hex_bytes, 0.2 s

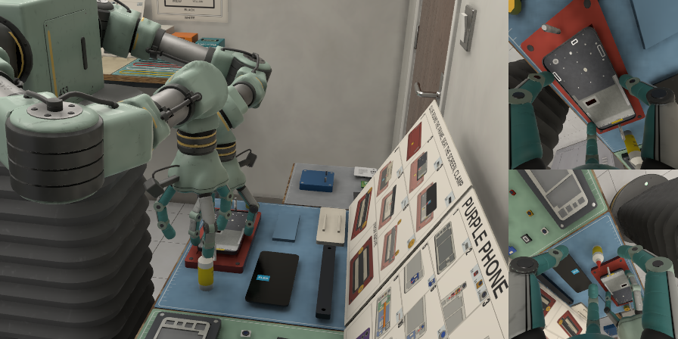R -81 461 800, 0 100 1, -34 -1 94, 82, tips 0 -50 147, 42 24 147, -42 24 147. L -55 550 986, 1 100 0, 98 -1 -17, 111, tips 0 52 149, 58 -38 146, -58 -38 146. Base. Camera 583, 1 40 92, 100 -2 0

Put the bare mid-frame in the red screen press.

8008008008008008006B68008008008008008008008008008047FE81680080080052E800800800800800800800800800800800800
